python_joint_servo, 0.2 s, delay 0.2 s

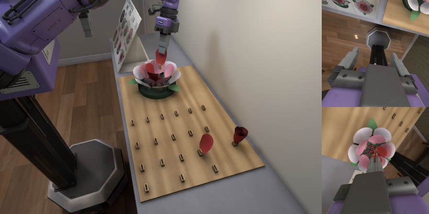R joints 123 -4 39 60 2 -108 122, 545 -59 197, -23 -18 -96, -74 -61 29, 4. L joints 160 40 58 139 -16 -84 99, 270 107 258, 0 0 -100, 0 -100 0, 94. Torso joints 761. Base. Camera 332 -716 557, 21 68 -71, 95 -30 -1
right.servo_j([2.150, -0.067, 0.686, 1.044, 0.043, -1.884, 2.137])
right.gripper.move(0.004)
left.servo_j([2.793, 0.701, 1.012, 2.430, -0.281, -1.469, 1.728])
left.gripper.move(0.094)
torso.move(0.761)
base.move(0.000, 0.000, 0.000)

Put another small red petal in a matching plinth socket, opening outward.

right.servo_j([2.046, -0.145, 0.687, 0.979, -0.030, -1.799, 2.090])
right.gripper.move(0.005)
left.servo_j([2.792, 0.701, 1.012, 2.431, -0.281, -1.467, 1.729])
